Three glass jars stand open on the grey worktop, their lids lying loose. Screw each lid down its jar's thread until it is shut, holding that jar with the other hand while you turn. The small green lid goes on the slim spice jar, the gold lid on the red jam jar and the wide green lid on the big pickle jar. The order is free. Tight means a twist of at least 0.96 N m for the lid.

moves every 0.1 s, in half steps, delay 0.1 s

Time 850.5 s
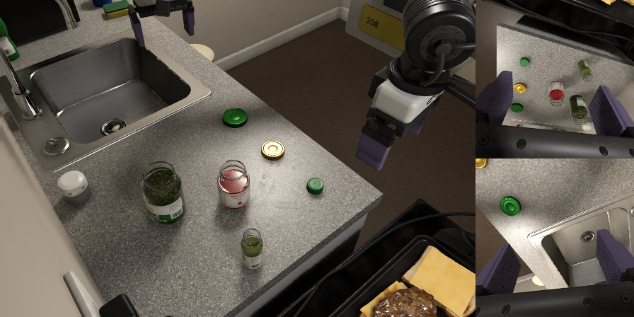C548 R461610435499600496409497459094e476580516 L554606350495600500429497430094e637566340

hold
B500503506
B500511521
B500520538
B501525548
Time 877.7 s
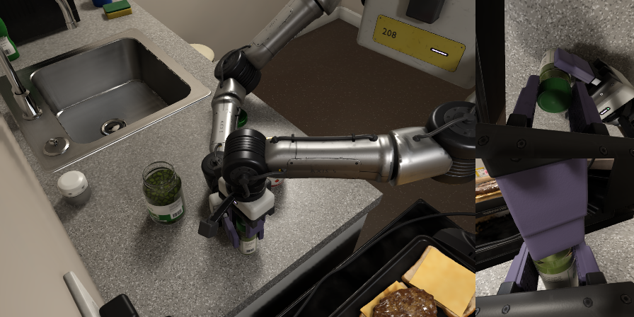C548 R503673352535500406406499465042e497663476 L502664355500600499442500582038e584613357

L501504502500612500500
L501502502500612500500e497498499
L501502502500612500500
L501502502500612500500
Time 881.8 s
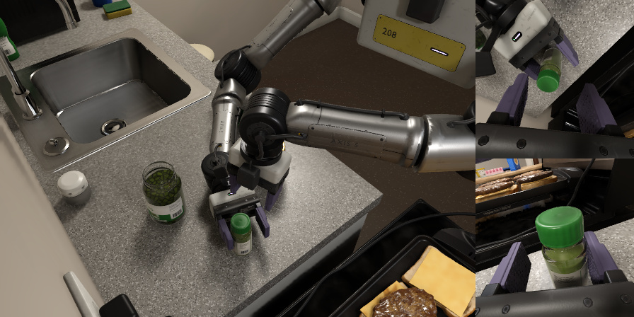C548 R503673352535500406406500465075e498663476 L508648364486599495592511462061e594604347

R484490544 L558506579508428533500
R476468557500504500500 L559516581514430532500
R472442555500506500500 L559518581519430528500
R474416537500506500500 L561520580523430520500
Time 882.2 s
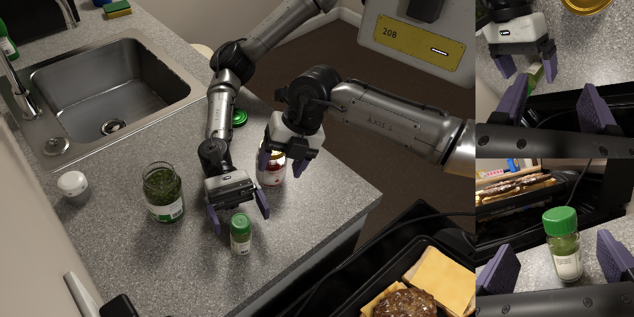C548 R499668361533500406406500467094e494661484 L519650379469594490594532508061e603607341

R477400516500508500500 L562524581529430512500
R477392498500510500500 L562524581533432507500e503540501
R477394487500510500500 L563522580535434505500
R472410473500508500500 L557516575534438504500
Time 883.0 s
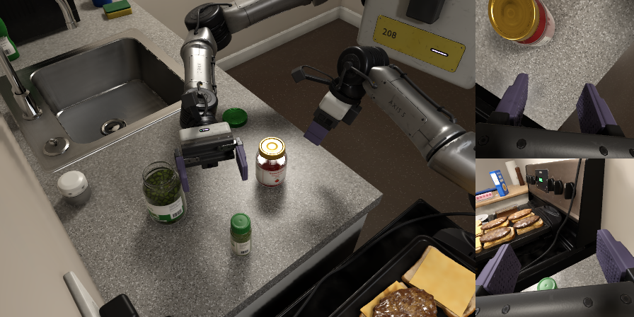C548 R488632357522500402402500478094e479632484 L543656410464593497543519588061e604624343

hold
hold
hold
B500497500
B498488500
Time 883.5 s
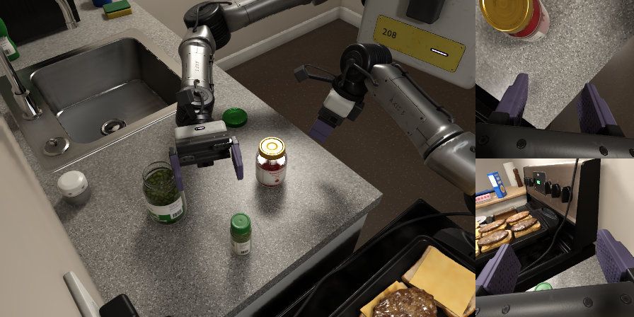C548 R487632356522500402402500478094e479632483 L544656411464593498541518589061e603625344

B496475500
L497500507501500502500 B494461500
B492450500
B491443500
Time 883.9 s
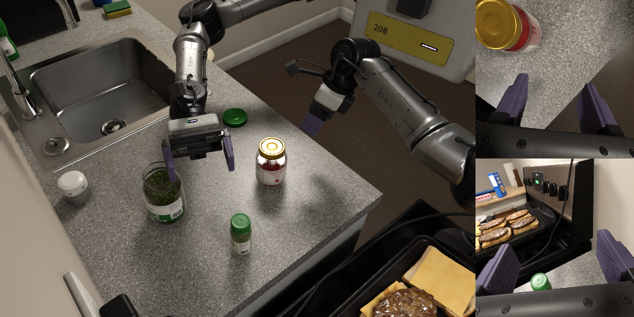C548 R479632366522500402402500478094e469632496 L536656421464593498541518589061e594625356

B491440500
B491440500
B492444500
B493452500
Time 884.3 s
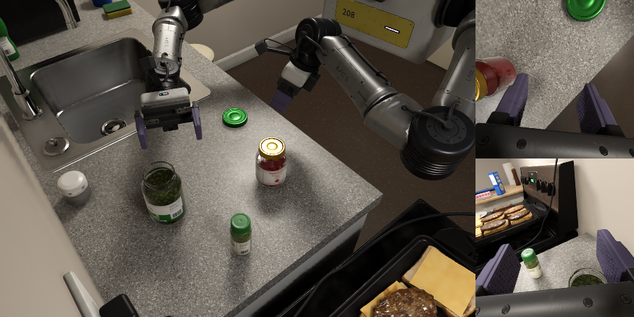C548 R465632384522500402402500478094e457632511 L522656439464593498541518589061e582625371

B494463500
B496476500
B498490500
hold
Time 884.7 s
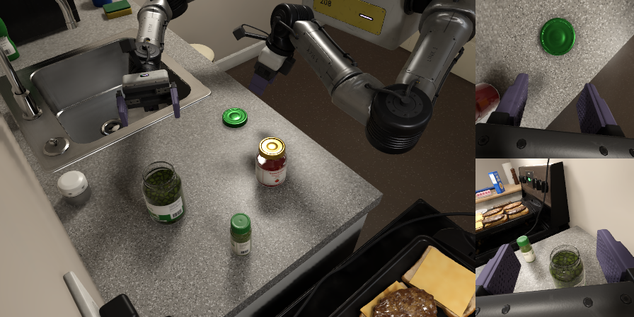C548 R454632399522501402402500478094e447632525 L511656453464593498541518589061e571625385

hold
hold
hold
hold
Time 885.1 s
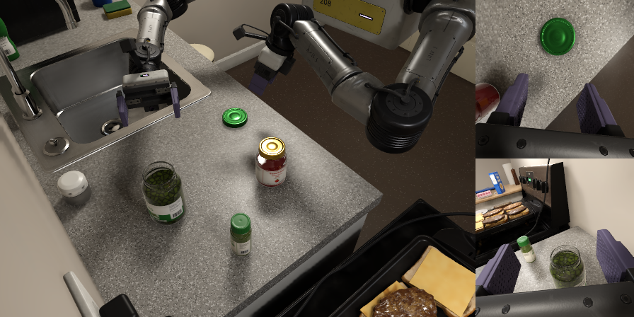C548 R455632398522500402402500478094e447632525 L512656453464593498541518589061e571625385

hold
hold
R500518493 L489512502499500496531
R502538484 L478528503502498492500
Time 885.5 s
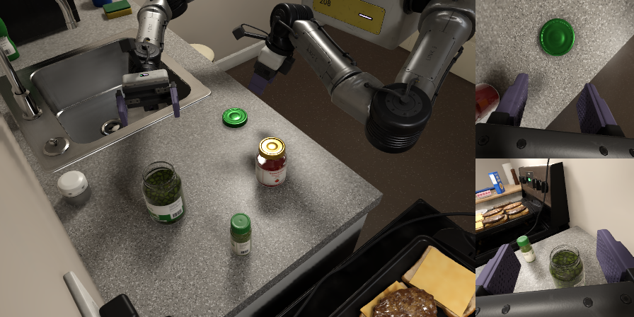C548 R455632398522500402402500478094e447632525 L512656453464593498541518589061e571625385

R503560479 L465538505502498484500
R502572477 L457542505502498477500
R500580478 L453548505502498474500
R502578477 L454552507503496472500
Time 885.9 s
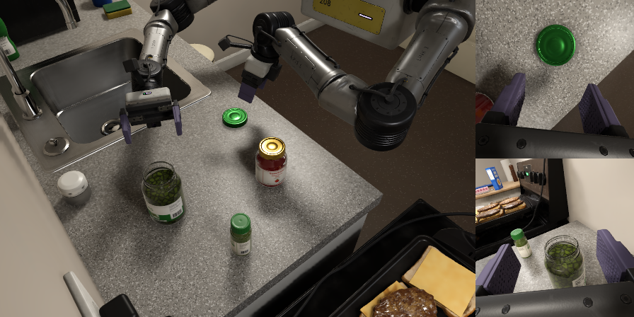C548 R455643394522500402402500478094e451642521 L505664454475597498541513590072e566628390

R506576469 L458556506503496472500
R508570458 L467560505502496474500
R510556443 L481560501499498481500
R513540436 L493556500499498488500
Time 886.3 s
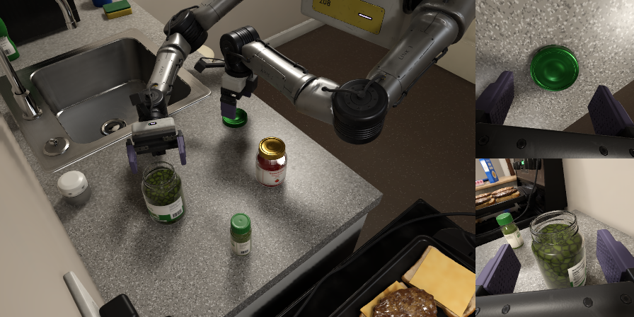C548 R456661386522500402402500478094e464656509 L495678455497600500540501592092e556634400

R512526446 L497544499
R509516463 L500532500
R502506482 L498516501
hold
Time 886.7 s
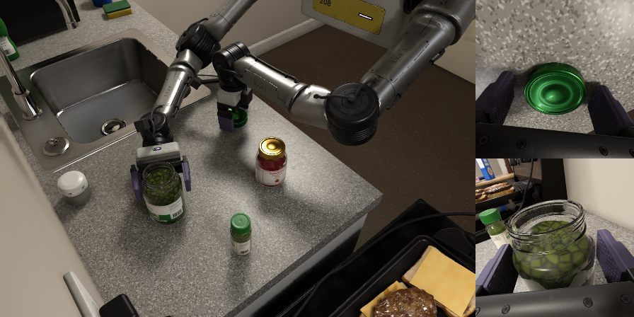C548 R459666376522500402402500478094e470657500 L495686455500600500540500592092e556637401

L500500500
R500502500
R502502499500500500460 L500500500500500500460
R500500500500500500460 L500500500500500500460
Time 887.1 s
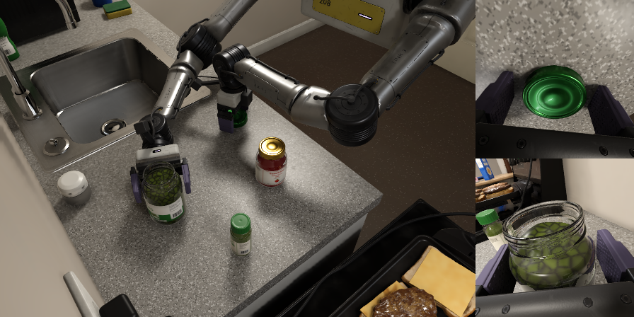C548 R458666376522500402402500478094e470656499 L495686455500600500540500592092e557637401

R498500501500500500460 L500500500500500500460
L500500500
R500500500500500500460 L500500500500500500460
R500500500500500500460 L500500500500500500460
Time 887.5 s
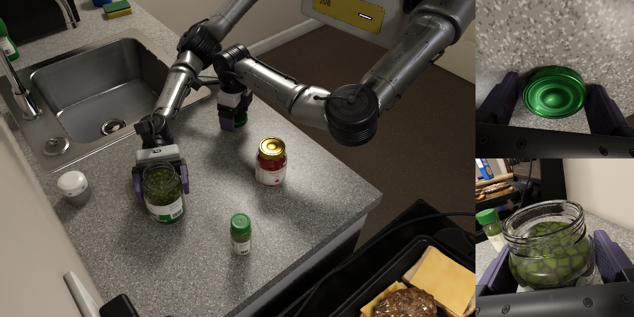C548 R459666376522500402402500478083e470657499 L495686455500600500540500592073e557637401

R500500500500500500490 L500500500500500500460
R500500500500500500490 L500500500500500500490
R500500500500500500490 L500500500500500500490
L500500500500500500490
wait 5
R503496505 L499474498500482500500
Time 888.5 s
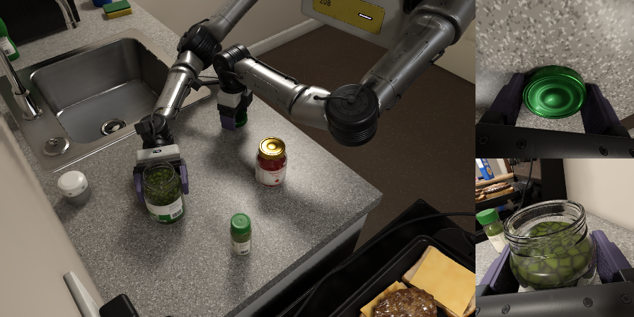C548 R459666376522500402402500478084e470657499 L495686455500600500540500592069e557637401

R507494514 L499446496500462500500
R508492526 L495422482500434500500e498468487
R505492535 L490412463500408500500e502464482
R501492540 L484410443500396500500e507464478
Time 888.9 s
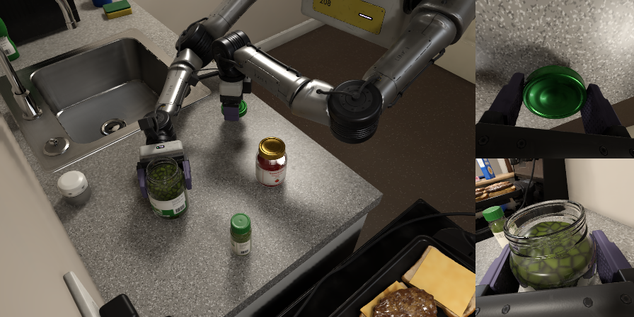C548 R460666380522501402402500478084e468658503 L494674452500600500504500600069e556634400

R500492543 L479418432500396500500e509460477
R505492543 L478426423500396500500e509444474
R510494539 L477430419500394500500e512446475
R520494530 L475434413500394500500e512446478
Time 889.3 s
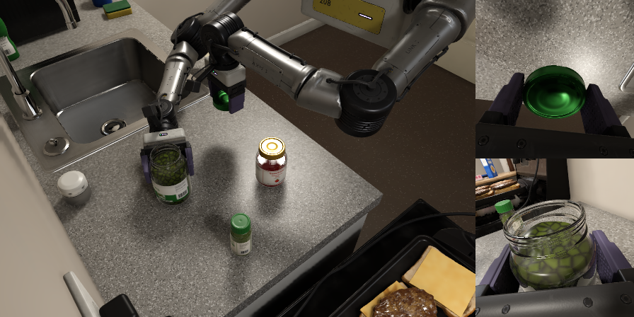C548 R461666391522501402402500478084e463659516 L490655435500600500425500566069e559621394

R531496520 L476440410500396500500e514442478
R541494507 L475444409500394500500e509444484
R543494495 L474450404500394500500
R544494487 L473458402498396501500
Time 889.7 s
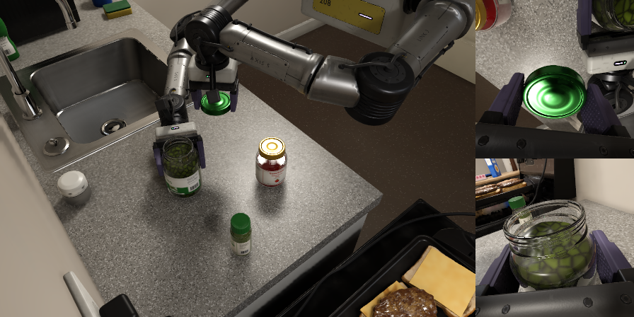C548 R468666393522501402402500478084e462660520 L485644418500600500400500502069e561612391

R542494487 L473470402498396501500
R539496490 L475504409498394501500
R531496496 L478536423498400501500e498510504
R522500500 L487552456500428500500
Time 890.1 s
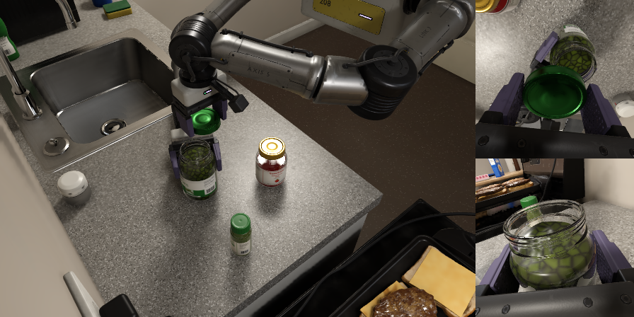C548 R477666391522501402402500478084e463660518 L480641398500600500428500431069e560609391

R513502501 L494546484498458501500
L497528499498482501500
L498510501
hold
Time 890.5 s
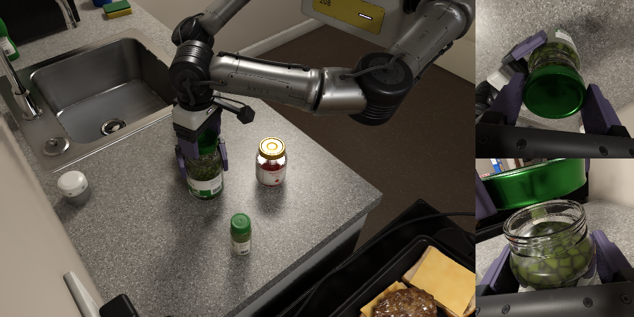C548 R479666392522500402402500478084e463661518 L479648394500600500450500414069e560613391

hold
hold
hold
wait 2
R499498498
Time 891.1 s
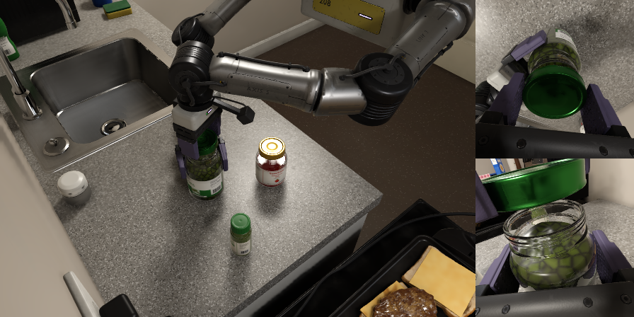C548 R479666392522500402402500478084e463661518 L479649395500600500449500414069e560613391

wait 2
L497508499
L494516499
L496520501
L497518499
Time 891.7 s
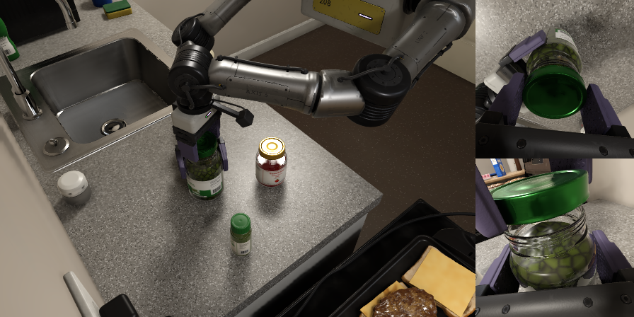C548 R479666392522500402402500478084e464661518 L479652395500600500449500414069e560614392

L499516498
L499512498
L500508500
hold
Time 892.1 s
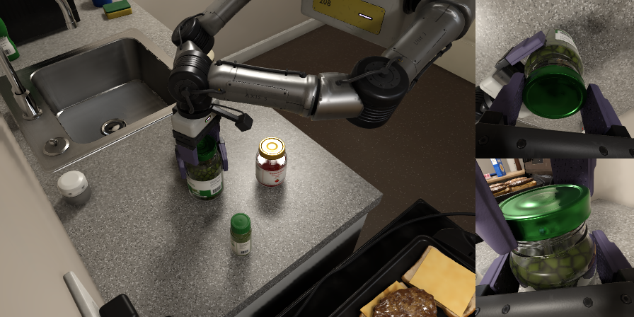C548 R479666392522500402402500478084e464661518 L478653395500600500449500414069e560615392

hold
L504506499
L506504498
L505504497
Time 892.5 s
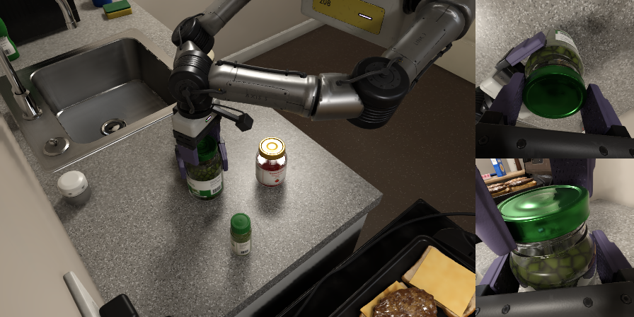C548 R479666392522500402402500478084e464661518 L479654395500600500449500414069e560615392

L498498494
L494498494
L493498497
L493498500
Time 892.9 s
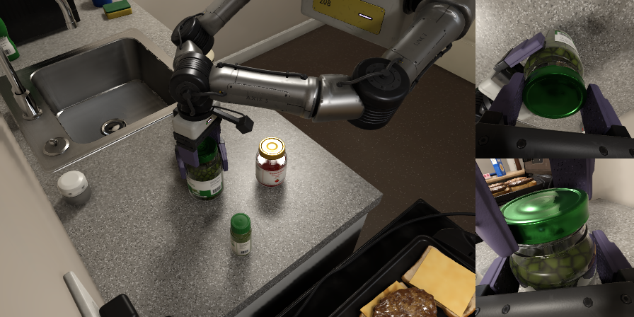C548 R479666391522501402402500478084e463661518 L479654394500600500449500414069e560616392

L494498502
L496498505
L500498507
L502500506
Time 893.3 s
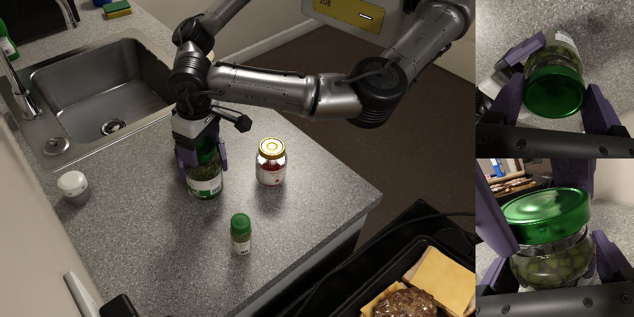C548 R479666392522500402402500478084e464661518 L478654395500600500449500414069e559616392

L505500504
L506500501
L503500498
L499500498
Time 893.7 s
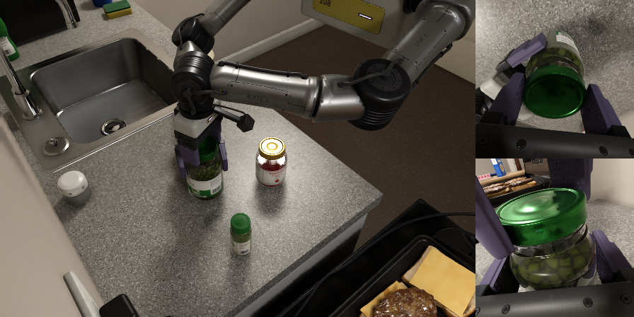C548 R479666392522500402402500478084e464661518 L479654395500600500449499414069e560616391

L494500499
hold
L499502498
hold
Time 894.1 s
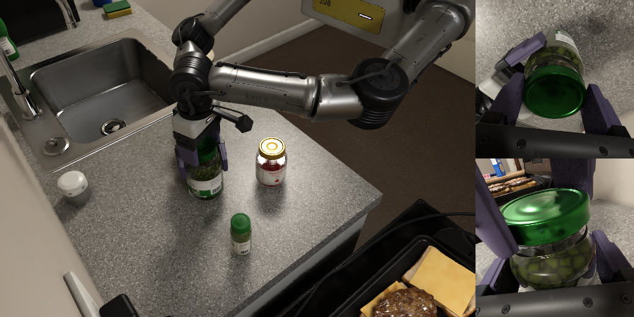C548 R479666392522500402402500478084e464661518 L478654395500600500449500414069e560616392

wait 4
L499498498
hold
hold
hold
L499506498
L499510498500504500500
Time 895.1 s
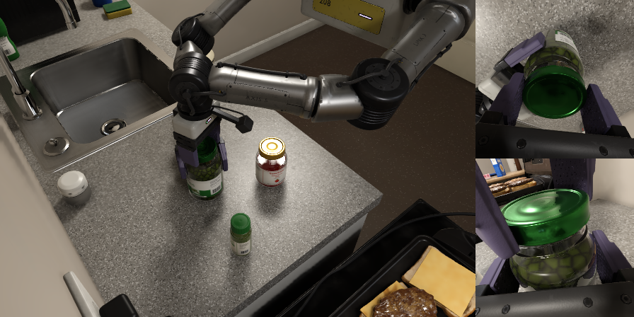C548 R479666392522500402402500478084e464661518 L479654394500600500449500414069e560616392

L500508500500530500500
L499504498498562501500
L499504498500588500500e499488498
L499504498500604500500
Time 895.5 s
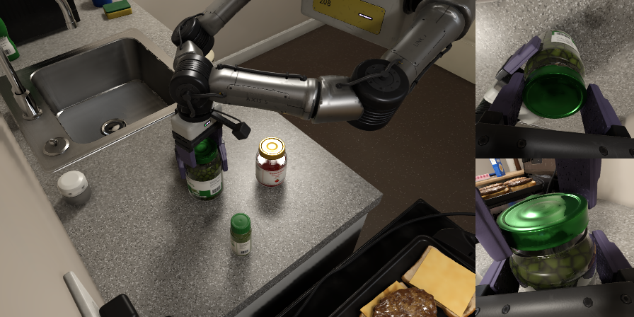C548 R479666391522500402402500478083e463661518 L479655394500600500431500427069e560617392

L500504500498612501500
L500504500498614501500
L500504500498614501500
L500504500498612501500e499494498
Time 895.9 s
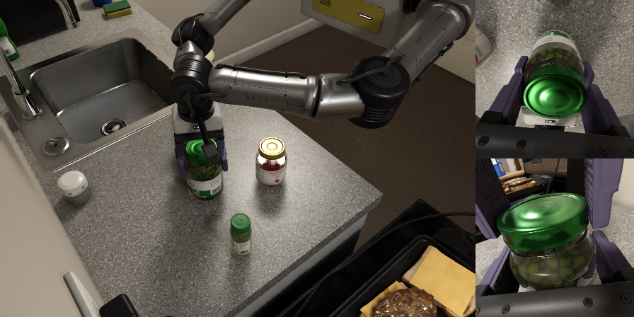C548 R479666391522500402402500478084e463661518 L479655394500600500400500498069e560615391

L500502500498612501500
L500502500498614501500
L500502500498612501500
L499502498500612500500e502490499
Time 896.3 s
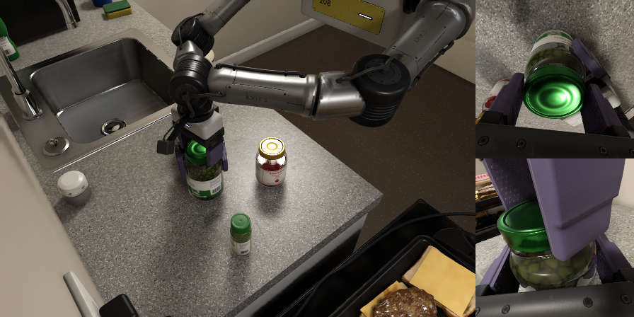C548 R479666391522500402402499478084e464661518 L479655394500600500431500573069e560614391

L499502498500612500500
L500502500500612500500
L502502499499612503500
L502502499501612502500
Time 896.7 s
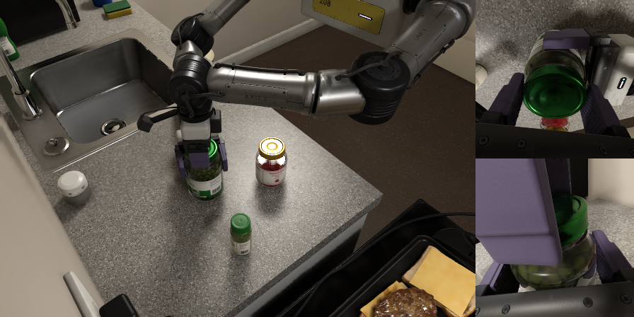C548 R479666391522501402402500478084e463661518 L478655394501600500507500600069e560612391

L501500497500612500500e503490498
L500500500500612500500
L502500499500610500500
L501500497500610500500
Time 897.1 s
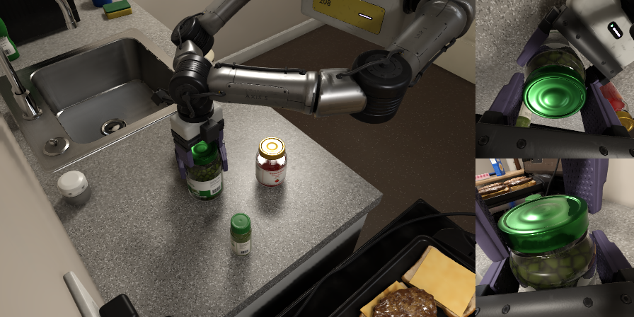C548 R479666391522501402402500478084e463660518 L478656394500600500579500562069e560611391

L501500497500612500500
L499500498500610500500e500492500
L499500498500592500500
L499500498500570500500
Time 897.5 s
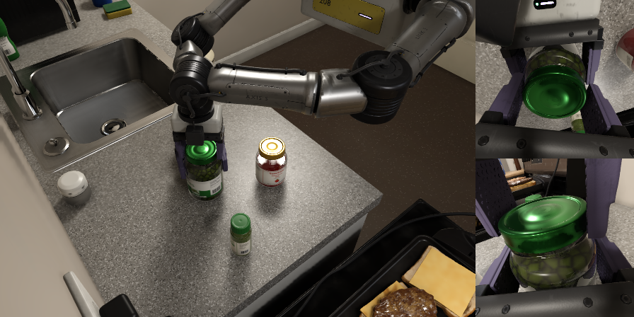C548 R479666391521501402402500479084e463661518 L479656394500600500599500485069e560611391

L500500500500544500500
L500498500500522500500
hold
hold
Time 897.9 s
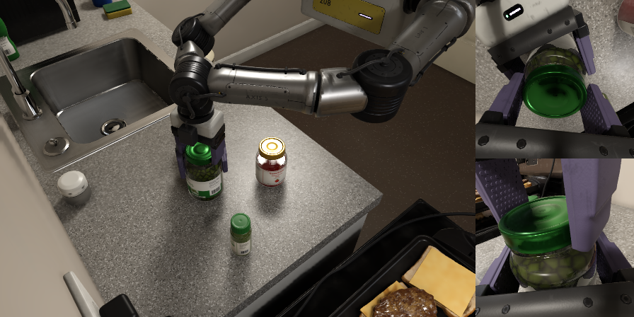C548 R479666391517500402402500483084e464661518 L478656394500600500591500458069e560611391

L500498500500534500500
L500498500498554501500
L500498500498562501500
L500498500500560500500
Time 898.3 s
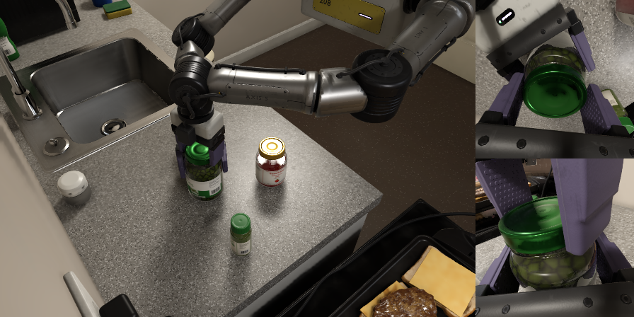C548 R479666391517500401401500483084e464661518 L478656394500600500583500445069e560611391

L500498500499554498500
L502498499499548498500
L503498501500536500500
hold
